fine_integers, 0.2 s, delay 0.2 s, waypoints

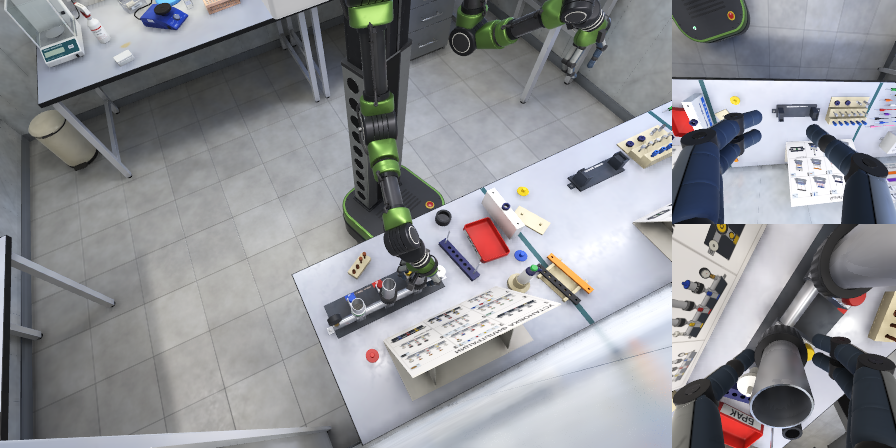R 512 -453 113, -3 -1 -100, -93 -38 3, 62, tips 0 -40 145, 12 39 146, -12 39 147. L 448 323 386, 20 5 -98, 34 93 12, 48, tips 0 33 145, 12 -32 147, -12 -32 146. Base. Camera 717 -824 1218, -42 25 -87, 66 74 -10
51240,-45324,11308,25869,-17378,-338,6162,0,-4003,14522,1151,3851,14647,-1152,3886,14660,44834,32307,38604,5361,29065,1332,4834,0,3338,14539,1151,-3196,14665,-1152,-3216,14612,0,0,0

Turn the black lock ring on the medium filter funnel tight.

51511,-45330,11375,31179,-1919,-93,6251,0,-4016,14522,1151,3856,14650,-1152,3982,14606,44850,32285,38608,5437,29076,1343,4847,0,3362,14542,1151,-3236,14677,-1152,-3294,14623,-8,-24,3
